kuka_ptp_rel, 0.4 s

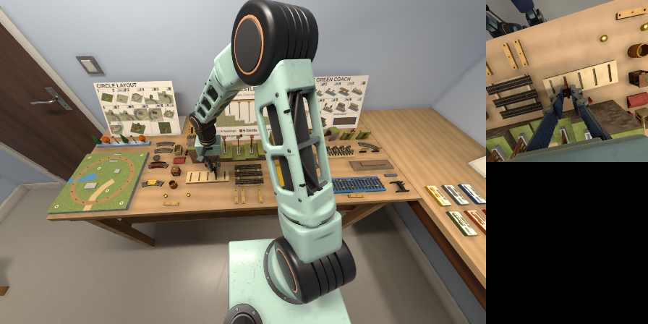R joints -16 36 18 108 -17 38 44, 442 238 84, 1 1 -100, 0 100 1, 18. Torso joints 429. Base. Camera -6 131 698, 61 -4 -79, -6 -100 0

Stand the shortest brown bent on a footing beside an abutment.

PTP_REL {A1 0.31, A2 -1.04, A3 0.38, A4 -0.02, A5 0.49, A6 1.00, A7 -0.37}
GRIP(13.3)
